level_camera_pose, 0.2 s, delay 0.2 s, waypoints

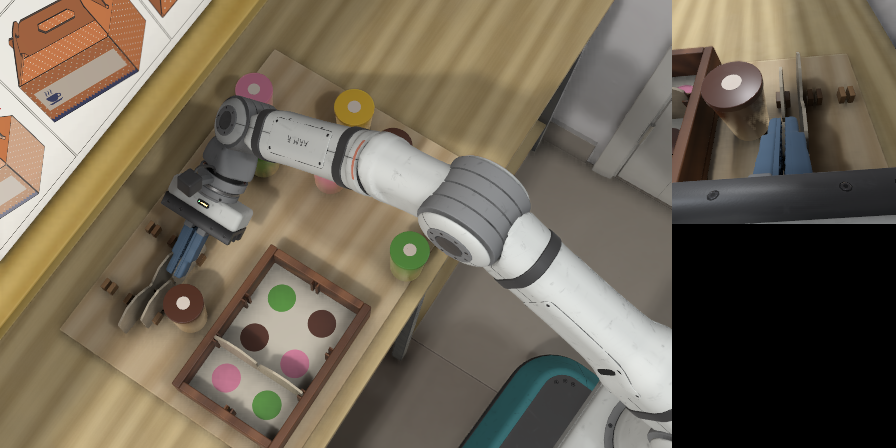R -218 1270 394, -46 56 -69, -84 0 55, 2. Base. Camera 1334, 0 94 34, 100 0 0
R446817348454556431416500555002 B500500500

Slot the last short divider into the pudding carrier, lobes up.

R446816348455555430416500554000 B499500500
